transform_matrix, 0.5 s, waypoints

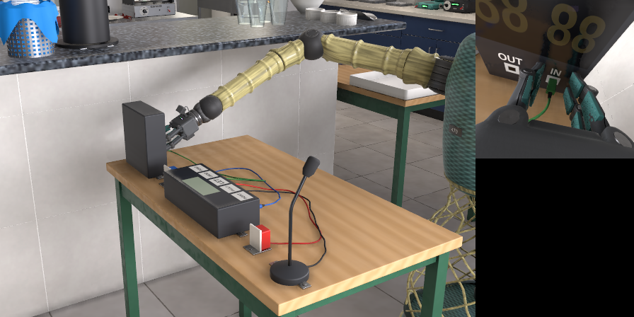R 1050 -463 63, 88 22 -42, 24 -97 0, 46. Base. Camera 1419 1516 731, -30 -89 -34, -95 32 -1
matrix: 0.408 0.239 0.881 1.050 0.100 -0.971 0.217 -0.463 0.907 0.000 -0.420 0.063; gripper: 0.046
base: 0.000 0.000 0.000

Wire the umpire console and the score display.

matrix: 0.407 0.239 0.882 1.050 0.098 -0.971 0.218 -0.461 0.908 -0.002 -0.419 0.063; gripper: 0.045
